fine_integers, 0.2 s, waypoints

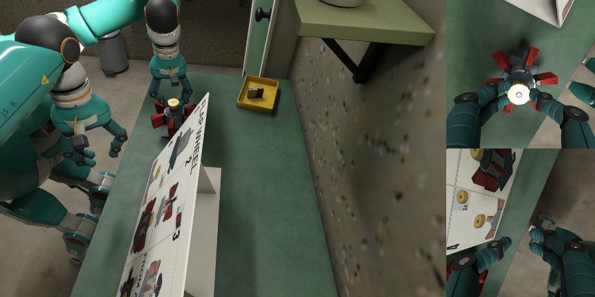R 380 -143 170, -1 0 -100, -87 -48 1, 26, tips 0 -22 145, 12 21 146, -12 21 147. L 458 109 116, 0 -1 -100, -90 -43 0, 23, tips 0 20 145, 12 -20 146, -12 -21 146. Base. Camera 644 -435 591, -4 64 -77, 99 13 6
38036,-14288,16962,27003,-15915,-48,2591,0,-2218,14532,1151,2074,14623,-1152,2091,14655,45766,10857,11585,26478,-16808,135,2334,0,1984,14483,1151,-2027,14626,-1152,-2093,14623,0,0,0

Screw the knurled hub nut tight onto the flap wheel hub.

38020,-14252,16977,27002,-15915,-44,2582,0,-2228,14530,1151,2020,14640,-1151,2102,14650,45722,11111,11590,21963,-22491,107,823,0,-407,13387,1151,-220,13923,-1151,-179,13950,3,2,0
